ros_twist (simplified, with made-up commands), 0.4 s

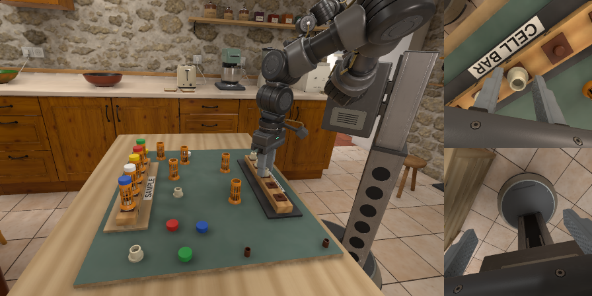R 317 15 1144, 0 0 -100, 0 -100 0, 110. L 184 582 908, 0 0 -100, 8 100 0, 38. Base. Camera -49 1160 1222, 52 -76 -38, -82 -58 5

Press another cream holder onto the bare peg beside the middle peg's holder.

right_twist: {linear: {x: 0.000, y: 0.000, z: 0.000}, angular: {x: 0.00, y: 0.00, z: 0.00}}
right_gripper: {position: 0.110}
left_twist: {linear: {x: 0.027, y: 0.036, z: 0.058}, angular: {x: 0.00, y: 0.00, z: 0.00}}
left_gripper: {position: 0.038}
cmd_vel: {linear: {x: 0.000, y: 0.000}, angular: {z: 0.000}}
